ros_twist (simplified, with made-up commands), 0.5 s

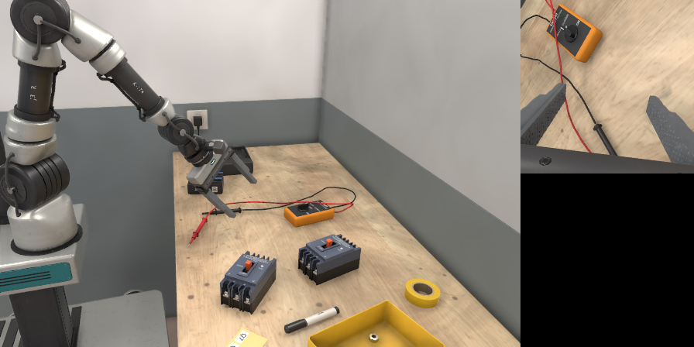R 510 20 103, 61 9 -79, -66 -50 -57, 105. Camera 258 -973 617, 27 88 -40, 96 -29 0

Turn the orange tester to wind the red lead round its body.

twist: {linear: {x: 0.118, y: -0.026, z: -0.012}, angular: {x: -0.99, y: -0.74, z: 0.84}}
gripper: {position: 0.105}
